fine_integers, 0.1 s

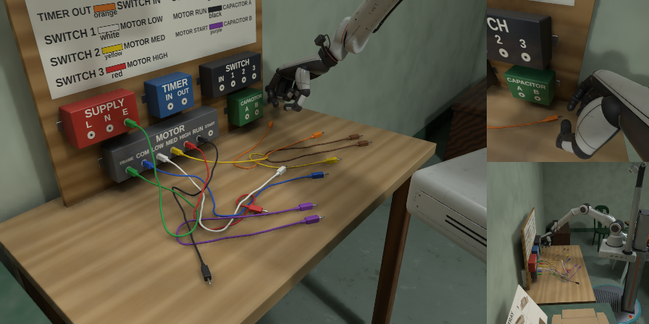R 806 37 43, -13 46 -88, 96 28 1, 10, tips 25 44 154, 25 89 157, 9 61 105, -14 57 94, -30 56 85. Base. Camera -188 637 497, 79 -37 -48, -44 -90 -4
80590,3737,4264,-16277,-21739,-4263,963,2456,4439,15443,2523,8916,15661,918,6148,10483,-1447,5719,9378,-3013,5569,8455,0,0,0

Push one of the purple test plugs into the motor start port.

80403,4569,3860,-16376,-21667,-4281,1264,2456,4139,15443,2423,9216,15661,916,6156,10502,-1460,5720,9389,-3051,5575,8423,13,-2,-2
